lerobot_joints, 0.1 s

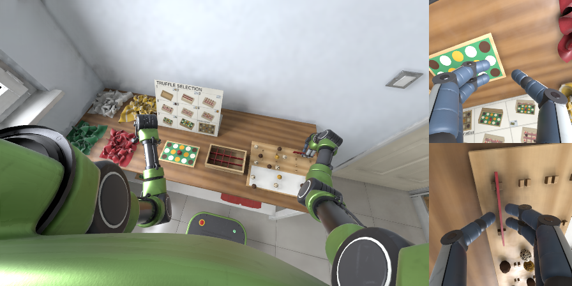R joints 21 29 53 15 -51 152, 640 -417 835, -11 0 -99, -99 -1 11, 14, tips 0 -16 145, 12 15 146, -12 14 146. L joints 25 1 109 -26 -78 -140, 453 449 943, 0 0 -100, 39 92 0, 32, tips 0 25 145, 12 -24 146, -12 -24 147. Torso joints 720. Base. Camera 99 15 1709, 48 12 -87, 23 -97 0
{"right_j1.pos": 21.0, "right_j2.pos": 29.0, "right_j3.pos": 52.8, "right_j4.pos": 15.4, "right_j5.pos": -50.7, "right_j6.pos": 152.1, "right_grip.pos": 11, "right_thumb_x.pos": 0.0, "right_thumb_y.pos": -16.1, "right_thumb_z.pos": 145.2, "right_index_x.pos": 11.5, "right_index_y.pos": 15.0, "right_index_z.pos": 146.3, "right_middle_x.pos": -11.5, "right_middle_y.pos": 14.4, "right_middle_z.pos": 146.1, "left_j1.pos": 25.5, "left_j2.pos": 0.9, "left_j3.pos": 108.6, "left_j4.pos": -25.7, "left_j5.pos": -78.5, "left_j6.pos": -140.5, "left_grip.pos": 25, "left_thumb_x.pos": 0.0, "left_thumb_y.pos": 25.0, "left_thumb_z.pos": 145.3, "left_index_x.pos": 11.5, "left_index_y.pos": -23.6, "left_index_z.pos": 146.2, "left_middle_x.pos": -11.5, "left_middle_y.pos": -23.7, "left_middle_z.pos": 146.6, "t1.pos": 720.5, "forward.pos": 0.0, "left.pos": 0.0, "turn_left.pos": 0.0}

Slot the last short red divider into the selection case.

{"right_j1.pos": 21.0, "right_j2.pos": 28.9, "right_j3.pos": 52.9, "right_j4.pos": 15.4, "right_j5.pos": -50.7, "right_j6.pos": 152.1, "right_grip.pos": 7, "right_thumb_x.pos": 0.0, "right_thumb_y.pos": -12.1, "right_thumb_z.pos": 145.2, "right_index_x.pos": 11.5, "right_index_y.pos": 12.0, "right_index_z.pos": 146.3, "right_middle_x.pos": -11.5, "right_middle_y.pos": 11.4, "right_middle_z.pos": 146.1, "left_j1.pos": 25.5, "left_j2.pos": 0.9, "left_j3.pos": 108.6, "left_j4.pos": -25.7, "left_j5.pos": -78.5, "left_j6.pos": -140.5, "left_grip.pos": 25, "left_thumb_x.pos": 0.0, "left_thumb_y.pos": 25.2, "left_thumb_z.pos": 145.3, "left_index_x.pos": 11.5, "left_index_y.pos": -23.0, "left_index_z.pos": 146.2, "left_middle_x.pos": -11.5, "left_middle_y.pos": -24.1, "left_middle_z.pos": 146.7, "t1.pos": 720.5, "forward.pos": 0.0, "left.pos": 0.1, "turn_left.pos": 0.0}
